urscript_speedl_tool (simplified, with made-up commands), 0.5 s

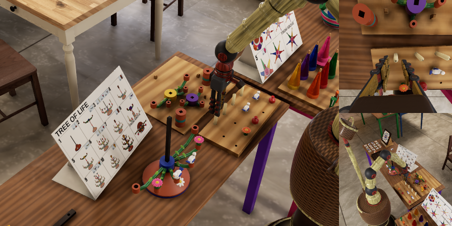R 242 1271 1376, 0 100 0, 57 0 82, 31. Base. Camera 1387, 3 69 72, 100 -4 0

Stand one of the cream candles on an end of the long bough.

speedl(in_tool([0.005, 0.004, 0.090, 0.00, 0.00, 0.00]), a=5)
rq_move(195)
set_base([0.000, 0.000, 0.000])
